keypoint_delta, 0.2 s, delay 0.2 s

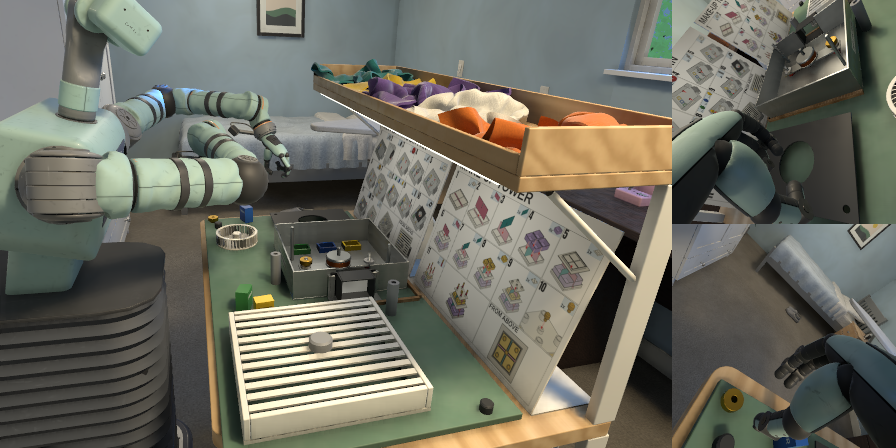R -313 412 1236, 0 100 7, -5 -7 100, 38, tips 13 14 105, 18 65 106, 3 65 106. L -147 376 1271, 1 100 0, -82 0 57, 19, tips 14 -17 90, 14 -61 92, 5 -36 62. Base. Camera 521, 2 37 93, 100 -4 0

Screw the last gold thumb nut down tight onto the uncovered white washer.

R489541513501501504495499503t500500500i500500500 L500500500497499502505499497t500500500i500500500m500500500 B500500500
